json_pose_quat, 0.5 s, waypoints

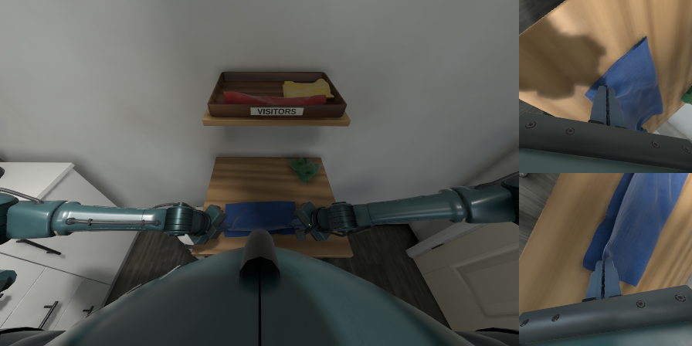R 381 -127 28, 33 36 -87, 61 62 49, 2. L 369 119 30, 32 -36 -87, 62 -62 49, 2. Base. Head 0 48. Camera 108 0 597, 67 0 -74, 0 -100 0
{"right": {"position": [0.381, -0.127, 0.028], "rotation": [0.090, 0.362, 0.897, 0.238], "gripper": 0.002}, "left": {"position": [0.369, 0.119, 0.030], "rotation": [0.237, 0.895, 0.368, 0.084], "gripper": 0.002}, "base": [0.000, 0.000, 0.000], "head": [0.001, 0.838]}

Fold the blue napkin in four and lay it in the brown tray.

{"right": {"position": [0.381, -0.127, 0.026], "gripper": 0.016}, "left": {"position": [0.367, 0.120, 0.028], "gripper": 0.016}, "head": [0.003, 0.836]}
